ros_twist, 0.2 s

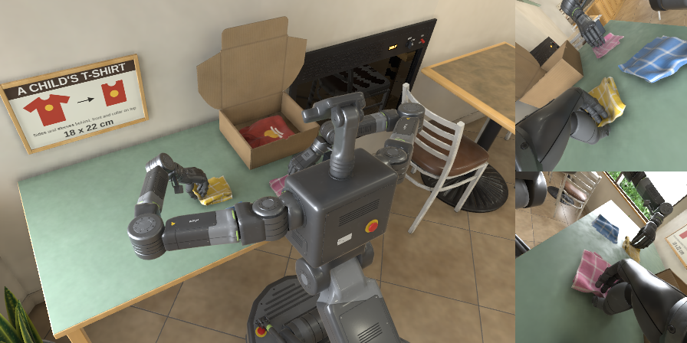R 310 -89 17, 0 9 -100, 0 100 9, 14, tips 15 31 125, 21 62 125, 4 58 125, -13 59 122, -28 61 109. L 429 278 17, 0 -8 -100, 0 100 -8, 11, tips 15 -30 125, 21 -57 126, 4 -56 126, -13 -57 122, -28 -62 109. Base. Camera -522 639 1157, 59 -38 -71, -50 -87 4

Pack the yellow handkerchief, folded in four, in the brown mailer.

right_twist: {linear: {x: 0.000, y: 0.000, z: 0.000}, angular: {x: 0.00, y: 0.00, z: 0.00}}
right_gripper: {position: 0.004}
right_thumb: {thumb_x: 0.000, thumb_y: 0.017, thumb_z: -0.002}
right_index: {index_x: 0.000, index_y: -0.015, index_z: 0.000}
right_middle: {middle_x: 0.000, middle_y: -0.016, middle_z: 0.000}
right_ring: {ring_x: 0.000, ring_y: -0.016, ring_z: 0.000}
right_little: {little_x: -0.001, little_y: -0.016, little_z: 0.000}
left_twist: {linear: {x: 0.001, y: 0.001, z: -0.002}, angular: {x: 0.00, y: 0.00, z: 0.00}}
left_gripper: {position: 0.000}
left_thumb: {thumb_x: 0.000, thumb_y: -0.014, thumb_z: -0.002}
left_index: {index_x: 0.000, index_y: 0.020, index_z: -0.002}
left_middle: {middle_x: 0.000, middle_y: 0.018, middle_z: -0.002}
left_ring: {ring_x: 0.000, ring_y: 0.019, ring_z: 0.000}
left_little: {little_x: 0.000, little_y: 0.015, little_z: 0.004}
cmd_vel: {linear: {x: 0.000, y: 0.000}, angular: {z: 0.00}}
